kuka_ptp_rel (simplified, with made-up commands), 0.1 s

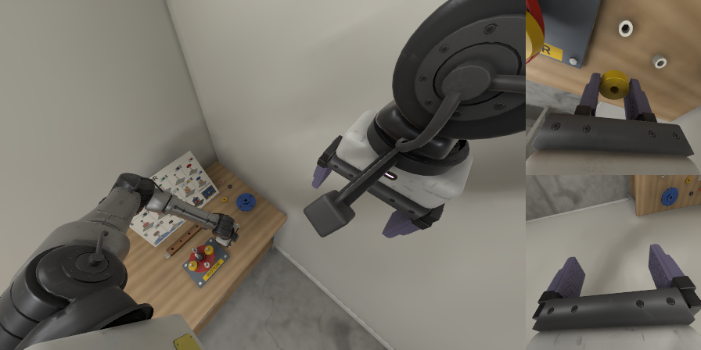R joints 133 14 -100 103 -49 83 -97, 379 27 743, 0 0 -100, 0 100 0, 94. L joints 23 56 -81 103 37 -56 -13, 275 311 87, 0 0 -100, 96 27 0, 37. Torso joints 703. Base. Camera 213 47 960, 41 37 -83, 67 -74 0

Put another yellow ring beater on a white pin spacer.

L: PTP_REL {A1 -1.35, A2 1.98, A3 -0.03, A4 4.42, A5 -2.20, A6 -1.43, A7 2.54}
L: GRIP(31.2)
